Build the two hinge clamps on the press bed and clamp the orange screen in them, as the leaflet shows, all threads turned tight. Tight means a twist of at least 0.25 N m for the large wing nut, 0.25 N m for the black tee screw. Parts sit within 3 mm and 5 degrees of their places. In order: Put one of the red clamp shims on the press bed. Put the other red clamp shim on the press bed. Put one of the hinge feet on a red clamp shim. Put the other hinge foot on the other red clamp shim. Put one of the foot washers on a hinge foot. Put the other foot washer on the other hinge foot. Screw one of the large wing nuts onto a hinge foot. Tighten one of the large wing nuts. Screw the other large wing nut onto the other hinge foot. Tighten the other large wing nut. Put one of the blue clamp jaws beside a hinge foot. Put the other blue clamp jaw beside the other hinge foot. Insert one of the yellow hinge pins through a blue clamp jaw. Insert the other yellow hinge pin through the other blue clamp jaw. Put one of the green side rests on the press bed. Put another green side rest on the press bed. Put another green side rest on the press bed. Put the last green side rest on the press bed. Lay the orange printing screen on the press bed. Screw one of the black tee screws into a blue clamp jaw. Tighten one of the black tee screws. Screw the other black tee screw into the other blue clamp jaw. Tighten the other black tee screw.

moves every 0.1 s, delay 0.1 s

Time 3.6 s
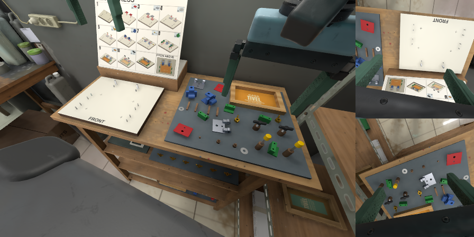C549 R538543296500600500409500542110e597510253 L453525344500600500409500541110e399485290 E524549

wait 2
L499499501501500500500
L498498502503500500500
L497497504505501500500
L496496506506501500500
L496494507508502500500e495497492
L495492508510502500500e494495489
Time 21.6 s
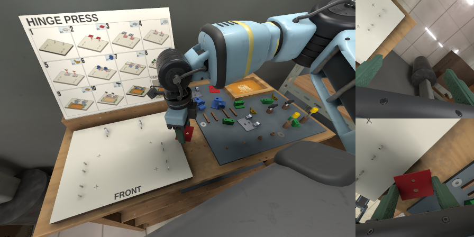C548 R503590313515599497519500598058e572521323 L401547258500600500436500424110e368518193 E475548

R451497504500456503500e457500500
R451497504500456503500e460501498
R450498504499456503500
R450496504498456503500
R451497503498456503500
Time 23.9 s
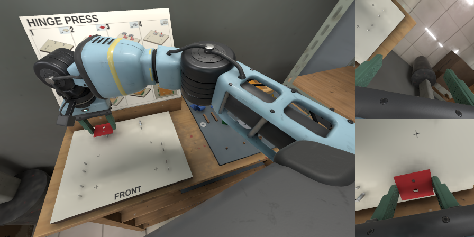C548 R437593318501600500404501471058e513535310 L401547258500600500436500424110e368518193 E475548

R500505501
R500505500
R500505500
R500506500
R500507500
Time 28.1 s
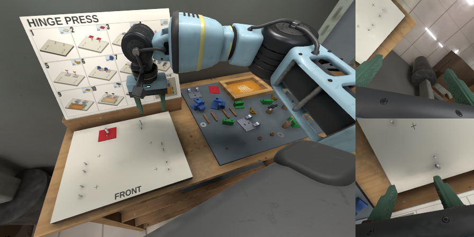C548 R481585335500600501402500482065e557530325 L401547258500600500436500424110e368518193 E475548

R560499520499504499500
R560498520499505499500
R559499522500505500497e549502490
R553499529500504500500e539501488
R547499537500504499500e526502491
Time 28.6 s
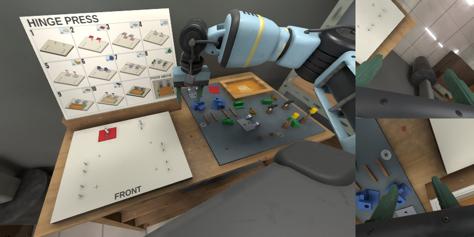C548 R513584346500600500400500491059e586532322 L401547258500600500436500424110e368519193 E475548

R540499546500504499500e513501495
R535499552500504500500
R534498555500504500500
R533499554500504499500
R530502550501503499500
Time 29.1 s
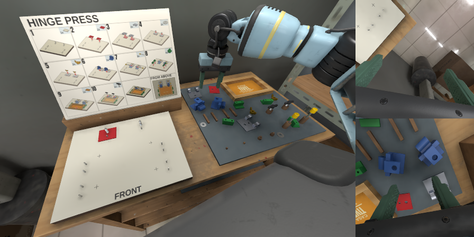C548 R535584370500600499400500498059e593533320 L401547258500600500436500424110e368518193 E475548

R525507543501502500500
R518515531501502500500
R510522518
R503521508
R500516503
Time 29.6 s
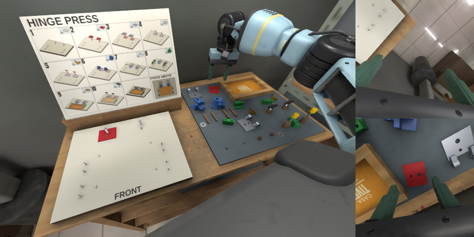C548 R547589390500600499400500502059e585536323 L401547258500600500436500424110e368518193 E475548

R499508500
hold
R500500500
hold
R500501500
R500504500
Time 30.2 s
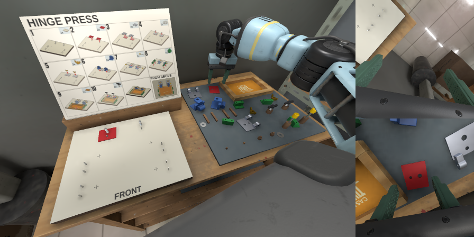C548 R547593390500600500400500502059e585538323 L401547258500600500436500424110e368518193 E475548

R500508500500501500500
R499514500
R498518501500502500500
R499518501
R500515500
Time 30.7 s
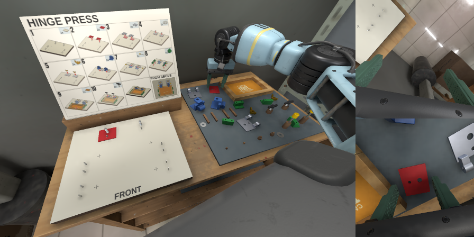C548 R547600390500600499400500505059e584540324 L401547258500600500436500424110e368518193 E475548

R500510500
R500506500
R499503500
hold
hold
R500501500500500500460
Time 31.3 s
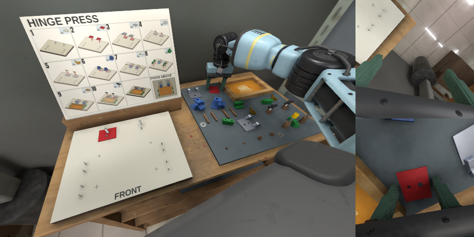C548 R547604391501600500400501505060e584543324 L401547258500600500436500424110e368518193 E475548

R500501500500500500460
R500501500500500500460
R499502500500500501490
R499502500500500501490
R500501500500500500490
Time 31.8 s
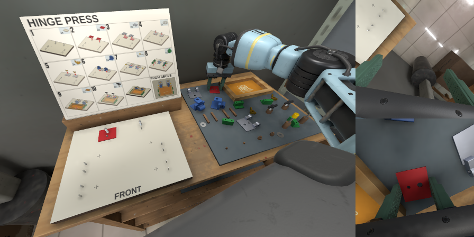C548 R547604390500600500400500505049e584543324 L401547258500600500436500424110e368518194 E475548

hold
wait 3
R500494500
R500487500
R500483500
R499484499
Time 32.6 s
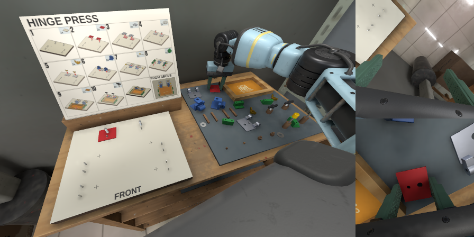C548 R547601390500600500400500505049e584541324 L401547258500600500436500424110e368518193 E475548

R497481494500501500500e505489498
R496478485500503500500e513487496
R492481471500507500500e522488492
R488488457499509500500
R484493447499511500500
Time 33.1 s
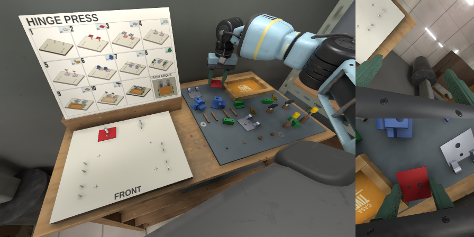C548 R545591384501600500401501510049e590536322 L401547258500600500436500424110e368518193 E475548

R483498442499512500500
R482497441499512501500
R482497442499513501500
R478497445499514500500
R471497451499515500500e494493503
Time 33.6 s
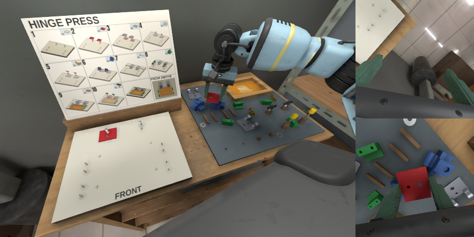C548 R536589354500600500405500531049e602536316 L401548258500600500436500424110e368519193 E475548

R460496462499518500500e479491511
R450495472499520500500e465491514
R444495478499521500500e455492517
R442494481500522501500e448491515
R441494484500522501500e445492512
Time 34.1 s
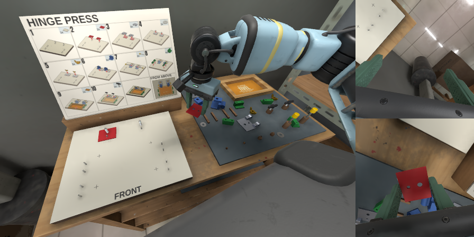C548 R514586335501600499421501561049e588531321 L401547258500600500436500424110e368518193 E475548

R441495486500522500500e444492508
R440496490500522500500e443494504
R440496494500522501500e441496500
R444498496500520501500e446497496
R451502496501517501500
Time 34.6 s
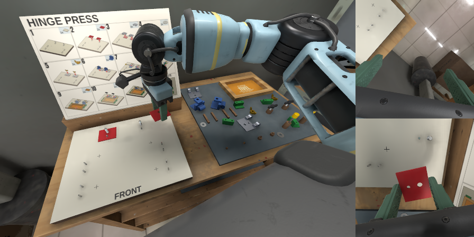C548 R482583329501600499452501588049e558527325 L401547258500600500436500424110e368518193 E475548

R467512498501512500500
R481519500500507500500
R493520501500503501500
R498515500
R501508500
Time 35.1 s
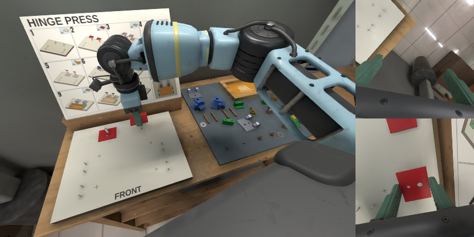C548 R466590327501600499470501595049e542530323 L401547258500600500436500424110e368518193 E475548

hold
hold
hold
R500501500
R500502501
R500503501
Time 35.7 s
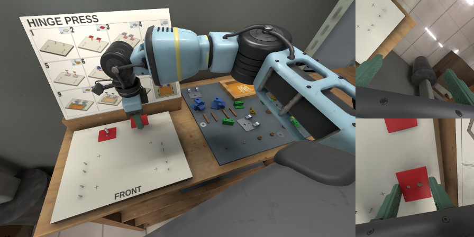C548 R466592328500600500470500595049e542531323 L401547258500600500436500424110e368518193 E475548

R500504500
R500505500
R500505500
R500505500
R500505500
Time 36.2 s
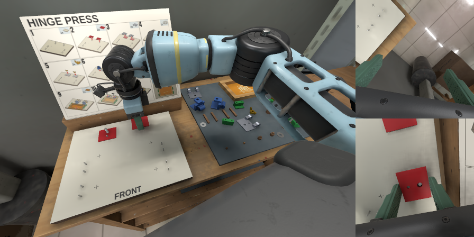C548 R466594328500600500470500595049e542533323 L401547258500600500436500424110e368518193 E475548

R500506500
R500506500
R500506500
R500505500
R500506500
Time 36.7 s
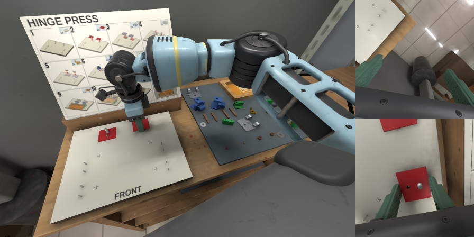C548 R466598328500600500470500595049e542534323 L401547258500600500436500424110e368518193 E475548

R500506500
R500505500
R500504500
hold
R500501500
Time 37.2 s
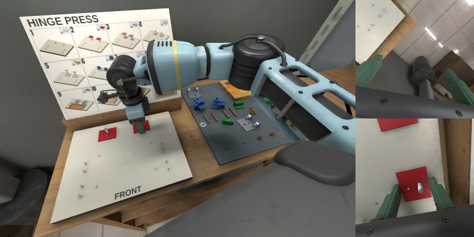C548 R466600328500600500470500595049e542536324 L401547258500600500436500424110e368518193 E475548

hold
hold
R500501500500500500510
hold
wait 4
R500487500
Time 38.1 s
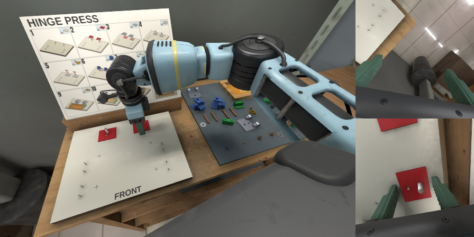C548 R466600328500600500470500595059e541536324 L401547258500600500436500424110e368518193 E475548

R502474500
R509475501
R519485501
R535489502
R550488503500499500503e549490505
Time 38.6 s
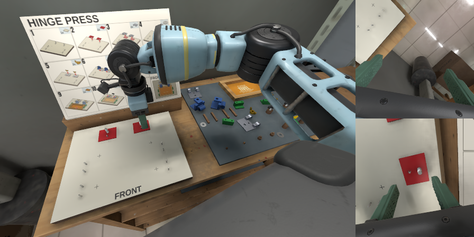C548 R471591328500600500470500595059e546531324 L401547258500600500436500424110e368518193 E475548

R560491504500498500500e558492502 Le500499499
R564495504499498499500e561496498
R566500504499498499500
R565499505
R565501505
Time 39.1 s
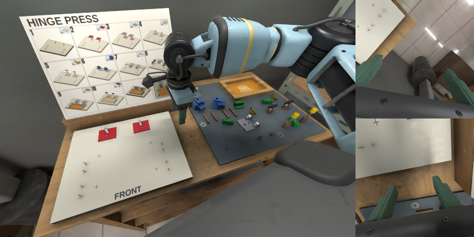C548 R504587330500600500467500594062e577529324 L401547258500600500436500424110e368518193 E475548

R565501504500498500503
R566500504
R566500504499498499500e554507469
R564501505e552508465
R563501504500499499500e547512463
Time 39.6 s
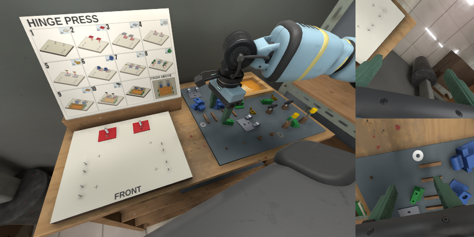C548 R539588332500600500464500593065e609533311 L401547258500600500436500424110e368518193 E475548

R559504504500499499500e540513463
R553506504e533511465
R544510503500499500500
R536511502
R525510502500499499500
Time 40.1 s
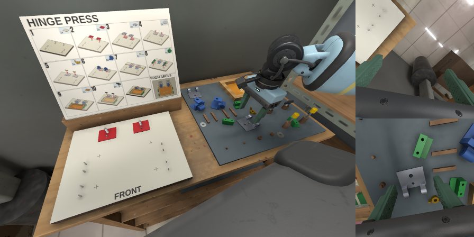C548 R567591333500600500463500593065e630539292 L401547258500600500436500424110e368518193 E475548

R516506502
R508503501
R502501500
hold
hold
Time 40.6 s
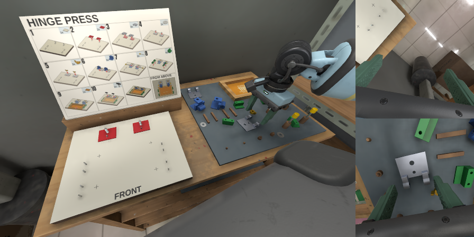C548 R573593334501600500462501593065e633541287 L401547258500600500436500424110e368518193 E475548

hold
R500504500
R500508501
R500511501
R500513501500499500500
R500513500
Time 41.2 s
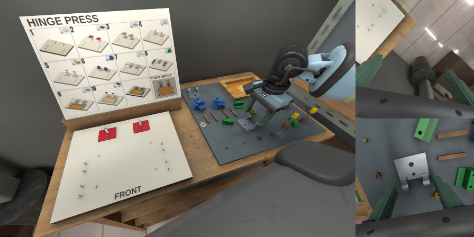C548 R573596334501600500462501593065e633542287 L401547258500600500436500424110e368518193 E475548

R500511500
R500508500
R500505500
R500502500
hold
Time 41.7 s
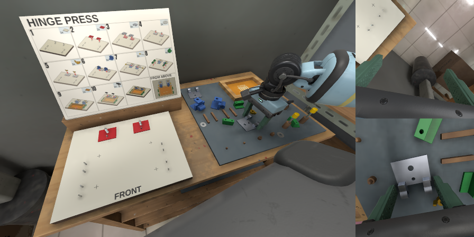C548 R573601334501600499461501592065e633542288 L401547258500600500436500424110e368518193 E475548

hold
R500500500500500500460
R500500500500500500460
R500500500500500500460
R500500500500500500490
R500500500500500500490
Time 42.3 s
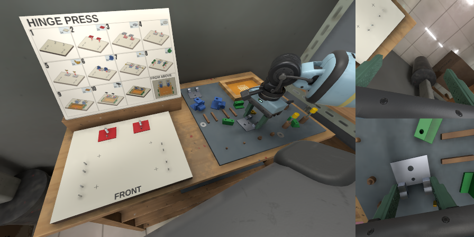C548 R573601334501600499461501592054e633542288 L401547258500600500436500424110e368518193 E475548

R500500500500500500490
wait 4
R500493500
R500486500
R499483500
R497484499500501500500
R487482499500506500500
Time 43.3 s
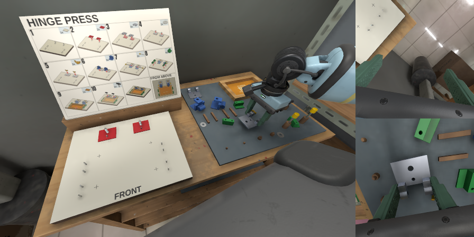C548 R573596334501600500462501592054e633542288 L401547258500600500436500424110e368518193 E475548

R475481497500512500500
R459485495500518500500
R446490494500524500500e471485535 Le500500500
R439493493500527500500e463483539
R437494493500528501500e458485538
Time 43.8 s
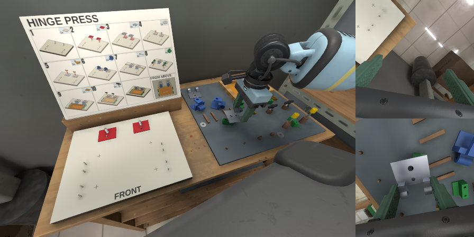C548 R553589332501600500492500600054e624538299 L401547258500600500436500424110e368518193 E475548

R436495492500528501500e453485536
R437495493500529501500
R437495492500529500500
R437495492500529500500
R437494493500528501500e442488519
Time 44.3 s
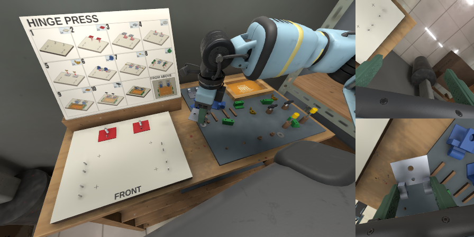C548 R519586328501600500543500590054e598530318 L401547258500600500436500424110e368518193 E475548

R436494493500528501500e440488514
R437494493501528501500e438489509
R437495492501529501500e439491504
R439496493500528501500
R444498493500526500500
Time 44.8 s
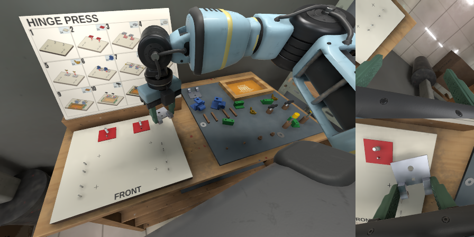C548 R485583324501600500583499556054e564524324 L401547258500600500436500424110e369518193 E475548

R455504495500520500500
R469512497501514501500
R485515499501508501500
R496513500
R500507501
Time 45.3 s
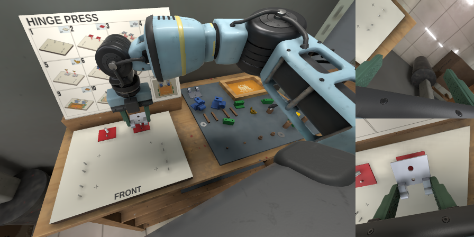C548 R468588322501600500595499531054e544525322 L401547258500600500436500424110e369518193 E475548

R500502500
hold
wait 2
R500501501
R500503501
R500504500
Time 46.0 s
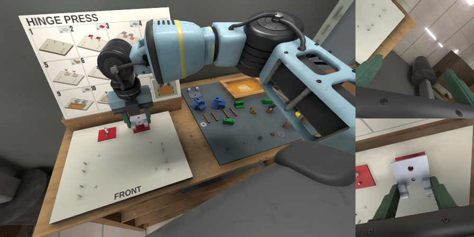C548 R467589322500600500595500531054e543526323 L401547258500600500436500424110e368518193 E475548

R500503500
R500504500
R500505500
R500505500
R500504500
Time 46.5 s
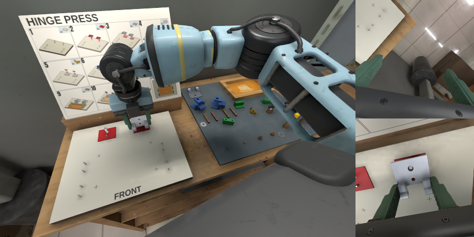C548 R467592322500600500595500531054e543528323 L401547258500600500436500424110e368518193 E475548

R500504500
R500505500
R500505500
R500504500
R500504500
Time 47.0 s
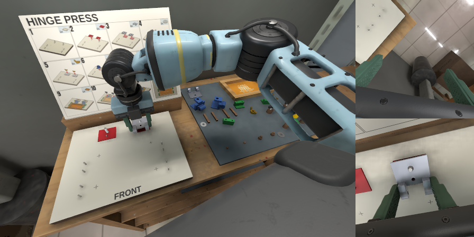C548 R467594322501600500595499531054e543529323 L401547258500600500436500424110e368518193 E475548

R500505500
R500504500
R500502500
R500501500
hold
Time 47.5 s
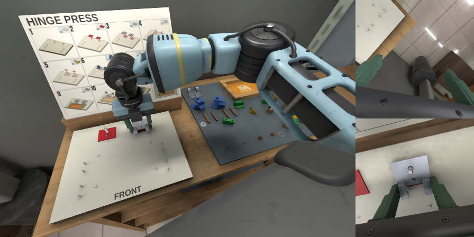C548 R467597322500600500595500531054e543530323 L401547258500600500436500424110e368518193 E475548

hold
R500500500500500500510
hold
hold
hold
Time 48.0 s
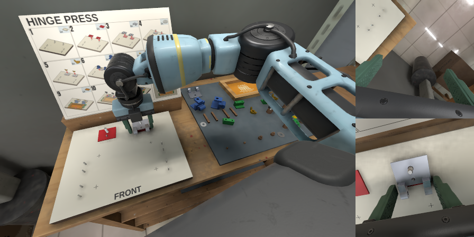C548 R467597323500600500595500531064e543530323 L401547258500600500436500424110e368518193 E475548

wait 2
R501488500
R502477500
R507479504
R516488510
R529489519499501500500e528491503
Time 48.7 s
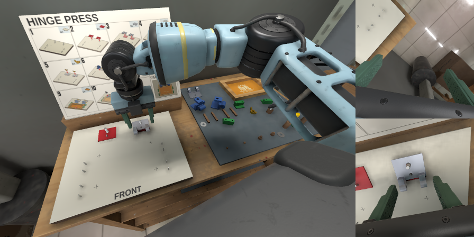C548 R470590324500600500595499531064e545527323 L401547258500600500436500424110e369518193 E475548

R540486526499502500504e540490503
R549486528500502500500
R554490525500502500500
R558497522500502499500
R558499520500502499503
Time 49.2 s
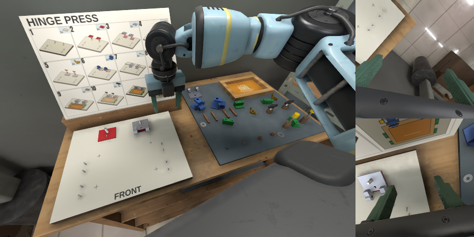C548 R494584336500600500596500528068e566524324 L401547258500600500436500424110e368518193 E475548

R560501519
R559501519500501500500e550503487
R552502520500502500500
R541503523
R524506528
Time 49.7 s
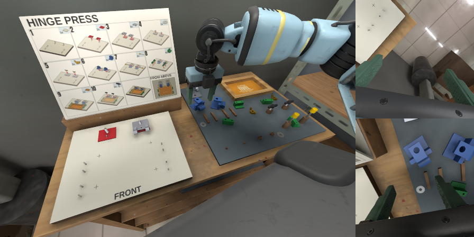C548 R523585347500600500597500525071e593527319 L401547258500600500436500424110e368518193 E475548

R507507532500501499503
R496508534
R491509534
R490508535
R490509535
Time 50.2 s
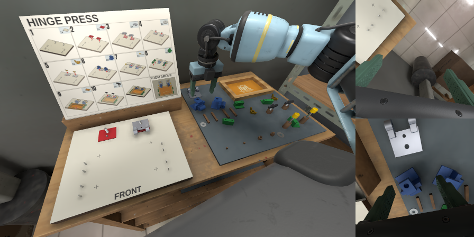C548 R525589364501600499597499524074e589530321 L401547258500600500436500424110e368518193 E475548

R490508534
R491508531
R493506523
R495504515
R497501508
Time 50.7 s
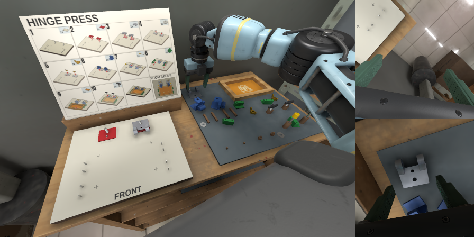C548 R521593380501600499597499524074e575534325 L401547258500600500436500424110e368518193 E475548

hold
hold
hold
R499504501
R499509502
R499515502
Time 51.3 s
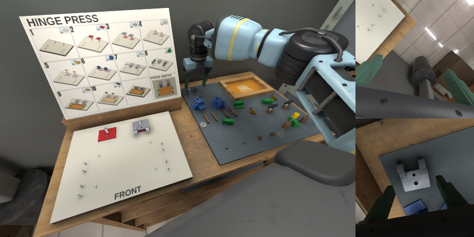C548 R521594381501600499597499524074e572534326 L401547258500600500436500424110e368518193 E475548

R499516502e496504501
R500516501
R500513501
R500511500
R500507500
